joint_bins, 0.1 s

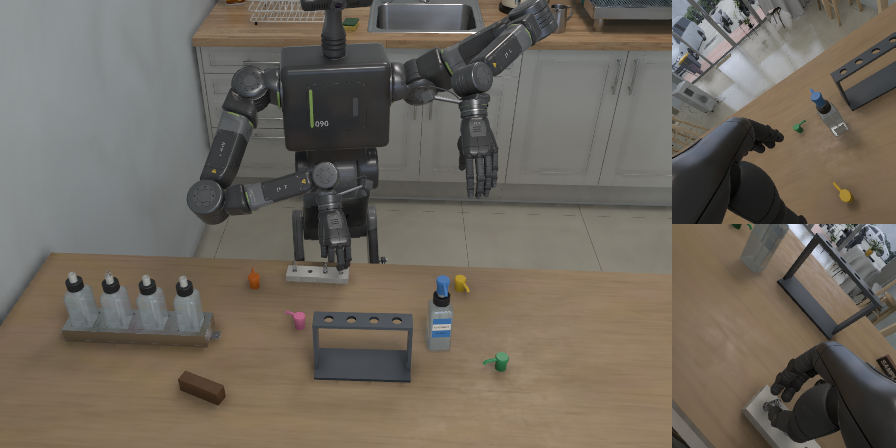R joints 50 24 -80 124 18 -98 78, 352 -13 924, 0 -1 -100, 99 13 0, 11, tips 15 33 124, 24 58 126, 6 59 126, -10 40 66, -21 39 59. L joints -15 124 28 125 90 -55 58, 407 277 1187, 0 0 -100, -100 0 0, 96, tips 15 12 123, 21 -106 124, 4 -106 125, -13 -107 122, -28 -104 102. Torso joints 373. Base. Camera 1732 -91 2014, -82 4 -57, 6 100 -2

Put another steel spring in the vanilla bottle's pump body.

128 128 128 128 127 129 128 5 128 129 128 128 126 128 128 126 128 128 128 128 128 128 128 128 128 128 128 128 128 128 255 128 128 128 128 128 128 128 128 128 128 128 128 128 128 128 128 128 128 128
